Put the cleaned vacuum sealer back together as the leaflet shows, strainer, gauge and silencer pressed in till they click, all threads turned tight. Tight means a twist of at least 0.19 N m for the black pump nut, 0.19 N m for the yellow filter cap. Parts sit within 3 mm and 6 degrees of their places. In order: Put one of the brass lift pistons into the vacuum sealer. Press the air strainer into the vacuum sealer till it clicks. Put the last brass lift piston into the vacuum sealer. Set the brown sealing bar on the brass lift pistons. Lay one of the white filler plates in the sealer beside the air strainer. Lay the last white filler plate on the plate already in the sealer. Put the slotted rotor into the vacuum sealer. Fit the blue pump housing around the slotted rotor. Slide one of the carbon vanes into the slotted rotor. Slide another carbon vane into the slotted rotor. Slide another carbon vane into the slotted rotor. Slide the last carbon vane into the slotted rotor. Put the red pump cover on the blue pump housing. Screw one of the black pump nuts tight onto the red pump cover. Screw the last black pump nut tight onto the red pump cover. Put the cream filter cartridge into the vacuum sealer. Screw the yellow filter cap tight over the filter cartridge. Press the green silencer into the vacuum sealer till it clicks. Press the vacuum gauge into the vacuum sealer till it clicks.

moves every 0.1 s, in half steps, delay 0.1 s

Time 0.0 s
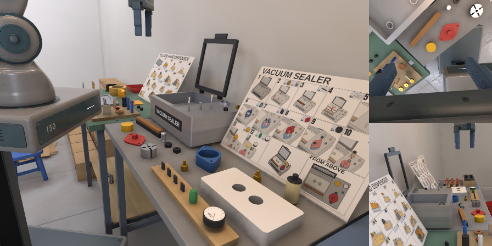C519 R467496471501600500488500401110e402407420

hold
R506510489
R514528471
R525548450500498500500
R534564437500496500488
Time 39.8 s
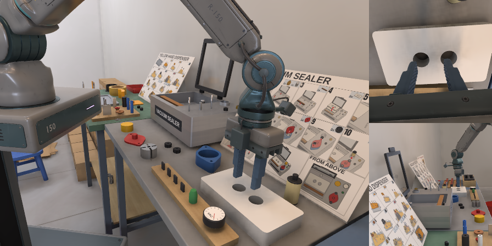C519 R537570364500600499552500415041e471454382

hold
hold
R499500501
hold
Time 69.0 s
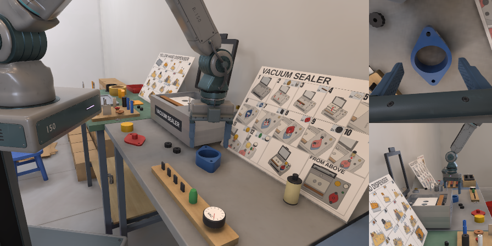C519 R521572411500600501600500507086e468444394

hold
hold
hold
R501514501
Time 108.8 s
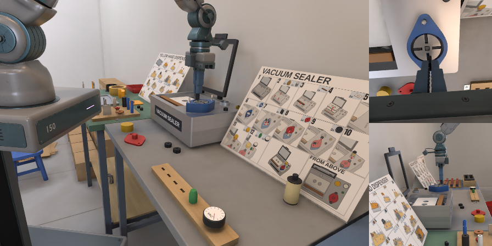C519 R514540454500600500548500412003e453426423

R498508504
R497510506
R497510506
R497510503
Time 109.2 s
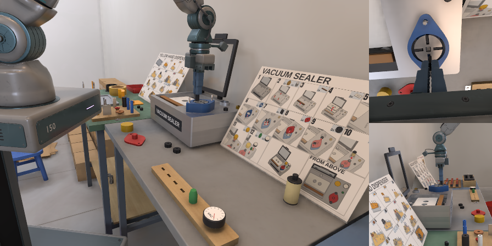C519 R514542454500600500548500412003e453427423

R500510500
R500512500
R500512500
R500512500
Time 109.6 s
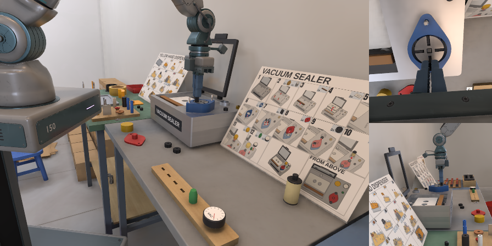C519 R514544455500600500548500412003e454428424

R500510500
R500510500
R500512500
R500512500
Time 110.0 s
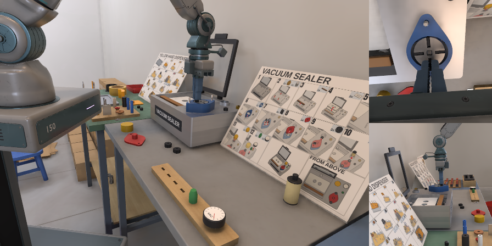C519 R514546455500600500548500412003e456429424

R500510500
hold
hold
hold
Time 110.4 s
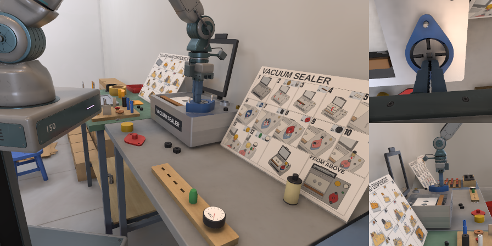C519 R514548455500600500548500412003e457430425

R499500499500500500511
hold
hold
hold
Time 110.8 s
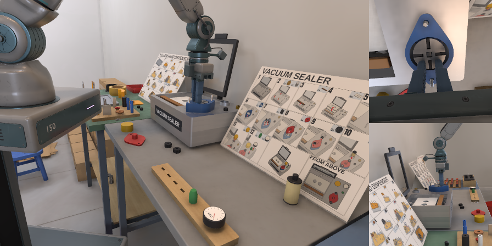C519 R514548455500600500548500412014e456430425

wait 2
R500496500
R499488499
R487462498500498500500
R468444497500494500504
